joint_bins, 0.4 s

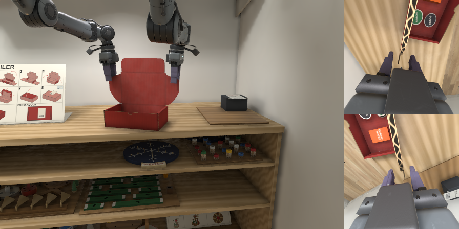R joints 29 -3 7 67 -20 -95 -69, 598 -219 200, 3 7 -100, 100 -10 3, 44. L joints 43 -6 -5 44 -38 -85 -50, 629 99 200, 2 -7 -100, -99 10 -2, 45. Torso joints 757. Base. Camera -542 -363 324, 96 13 -24, 14 -99 0

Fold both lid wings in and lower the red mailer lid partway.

128 129 126 128 128 128 129 11 128 128 129 128 128 128 128 13 128 128 128 128
